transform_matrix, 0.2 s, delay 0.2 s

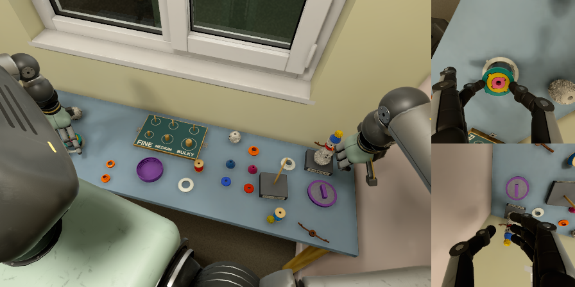R 578 -438 256, 35 -15 -93, -36 89 -28, 25, tips 0 -22 145, 23 20 147, 0 20 147, -23 20 147. L 392 487 52, 0 0 -100, 69 72 0, 41, tips 0 19 145, 23 -86 142, 0 -40 146, -23 -87 142. Camera 50 -213 874, 54 20 -82, 40 -91 5
right matrix: -0.868 -0.355 0.348 0.578 -0.425 0.893 -0.149 -0.438 -0.258 -0.277 -0.926 0.256; gripper: 0.025; thumb: 0.000 -0.022 0.145; index: 0.023 0.020 0.147; middle: 0.000 0.020 0.147; ring: -0.023 0.020 0.147
left matrix: -0.721 0.693 0.004 0.392 0.693 0.721 -0.002 0.487 -0.004 0.001 -1.000 0.052; gripper: 0.041; thumb: 0.000 0.019 0.145; index: 0.023 -0.086 0.142; middle: 0.000 -0.040 0.146; ring: -0.023 -0.087 0.142

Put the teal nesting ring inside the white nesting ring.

right gripper: 0.026; thumb: 0.000 -0.023 0.145; index: 0.023 0.021 0.146; middle: 0.000 0.021 0.146; ring: -0.023 0.021 0.146
left matrix: -0.721 0.693 0.005 0.391 0.693 0.721 -0.002 0.495 -0.005 0.002 -1.000 0.035; gripper: 0.027; thumb: 0.000 0.011 0.142; middle: 0.000 -0.024 0.144; ring: -0.023 -0.089 0.139
